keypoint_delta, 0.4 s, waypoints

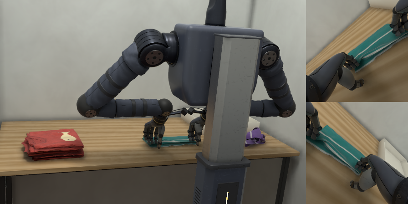R 239 583 1631, -1 100 -2, -38 2 93, 44, tips 15 17 125, 21 76 126, 4 77 125, -13 77 122, -28 79 109. L 60 583 1561, 2 100 -1, 31 -1 -95, 45, tips 15 -17 124, 21 -76 125, 4 -77 125, -13 -77 121, -28 -79 109. Base. Camera 610, 2 24 97, 100 -7 0

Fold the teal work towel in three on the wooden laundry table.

R497475509499501504503500496t500500500i500500500m500500500r500500500l500500500 L496475510500500504502500495t500500500m500499500r500500500l500500500 B500500500
